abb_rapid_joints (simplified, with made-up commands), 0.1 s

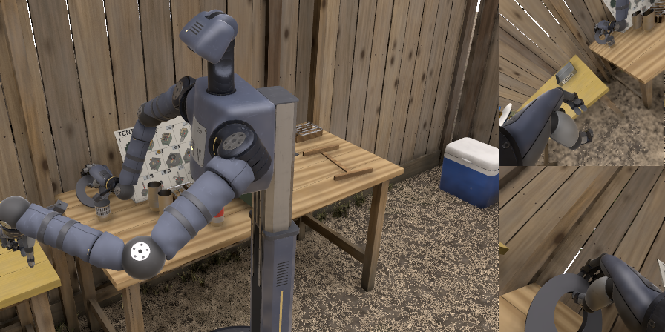R joints 29 62 -95 69 -25 -87 156, 399 -674 817, 40 -71 -58, 28 -50 82, 29, tips 16 28 124, 21 72 125, 4 71 125, -13 67 121, -27 69 109. L joints 61 23 -53 75 81 -76 -42, 597 55 1010, 1 0 -100, -16 99 0, 38, tips 16 -20 124, 24 -73 125, 6 -73 125, -10 -40 66, -21 -40 59. Torso joints 780. Base. Camera 470 1268 1836, -33 -83 -46, -93 37 1
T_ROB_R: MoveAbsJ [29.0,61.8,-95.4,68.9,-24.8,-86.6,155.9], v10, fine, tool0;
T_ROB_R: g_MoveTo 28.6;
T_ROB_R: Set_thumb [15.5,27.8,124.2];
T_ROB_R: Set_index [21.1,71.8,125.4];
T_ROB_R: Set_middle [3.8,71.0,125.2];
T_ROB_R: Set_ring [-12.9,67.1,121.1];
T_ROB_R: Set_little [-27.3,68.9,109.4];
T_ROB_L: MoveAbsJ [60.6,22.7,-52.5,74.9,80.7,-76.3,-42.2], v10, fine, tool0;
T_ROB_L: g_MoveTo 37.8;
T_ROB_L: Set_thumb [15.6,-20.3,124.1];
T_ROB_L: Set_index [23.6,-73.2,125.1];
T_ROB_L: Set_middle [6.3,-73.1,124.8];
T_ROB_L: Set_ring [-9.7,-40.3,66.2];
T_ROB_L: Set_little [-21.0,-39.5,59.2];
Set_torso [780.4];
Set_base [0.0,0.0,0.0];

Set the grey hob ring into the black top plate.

T_ROB_R: MoveAbsJ [26.9,57.7,-95.5,65.4,-28.0,-97.2,157.2], v200, fine, tool0;
T_ROB_R: g_MoveTo 14.0;
T_ROB_R: Set_thumb [17.7,63.0,108.2];
T_ROB_R: Set_index [20.5,52.3,120.0];
T_ROB_R: Set_middle [4.2,61.4,122.1];
T_ROB_R: Set_ring [-12.4,62.5,119.9];
T_ROB_R: Set_little [-27.3,68.6,109.4];
T_ROB_L: MoveAbsJ [60.4,22.9,-52.5,75.1,80.7,-76.2,-42.2], v10, fine, tool0;
T_ROB_L: g_MoveTo 37.7;
T_ROB_L: Set_thumb [15.5,-20.4,124.1];
T_ROB_L: Set_index [24.1,-73.8,125.1];
T_ROB_L: Set_middle [6.3,-73.0,124.8];
T_ROB_L: Set_little [-20.7,-39.6,59.4];
